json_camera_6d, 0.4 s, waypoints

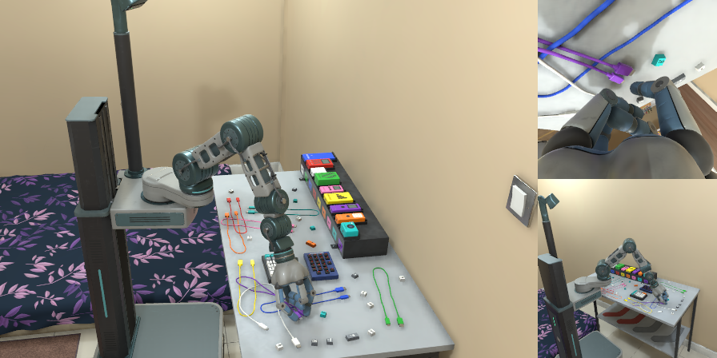R 91 391 1597, 27 96 0, 47 -13 -87, 0, tips 0 21 129, 20 0 157, 0 -19 96, -19 0 158. Base. Camera 1115, 2 -89 -46
{"arm": {"position": [0.091, 0.391, 1.597], "rotation": [0.840, -0.233, 0.490, 0.471, -0.133, -0.872], "gripper": 0.000, "thumb": [0.000, 0.021, 0.129], "index": [0.020, 0.000, 0.157], "middle": [0.000, -0.019, 0.096], "ring": [-0.019, 0.000, 0.158]}, "base": [0.000, 0.000, 0.000]}

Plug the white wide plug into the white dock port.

{"arm": {"position": [0.091, 0.405, 1.605], "rotation": [0.843, -0.233, 0.485, 0.467, -0.131, -0.874], "gripper": 0.000, "thumb": [0.000, 0.027, 0.122], "index": [0.020, 0.000, 0.158], "middle": [0.000, -0.023, 0.098], "ring": [-0.020, 0.000, 0.158]}, "base": [0.000, 0.000, 0.000]}
